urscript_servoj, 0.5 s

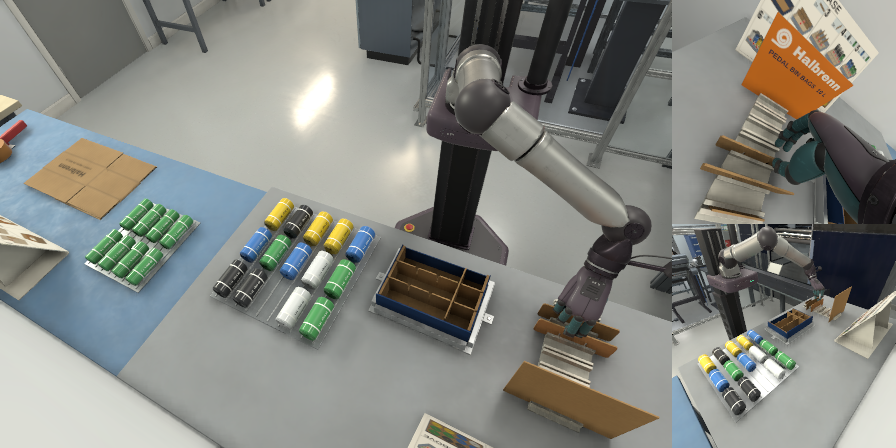R joints -8 70 56 82 77 -69 -72, 568 335 93, 0 -1 -100, 97 -24 0, 16, tips 15 31 124, 24 62 126, 7 63 125, -10 40 66, -21 39 59. Torso joints 755. Base. Camera 1073 85 955, -55 -31 -78, -37 92 -11
servoj([-0.1445, 1.2178, 0.9778, 1.4398, 1.3522, -1.2008, -1.2507])
rq_move(212)
set_thumb([0.015, 0.031, 0.124])
set_index([0.024, 0.062, 0.126])
set_middle([0.007, 0.063, 0.125])
set_ring([-0.010, 0.040, 0.066])
set_little([-0.021, 0.039, 0.059])
set_torso([0.755])
set_base([0.000, 0.000, 0.0000])

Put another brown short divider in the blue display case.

servoj([-0.1443, 1.2394, 0.9714, 1.4382, 1.3055, -1.1147, -1.3195])
rq_move(211)
set_base([0.000, 0.000, 0.0005])
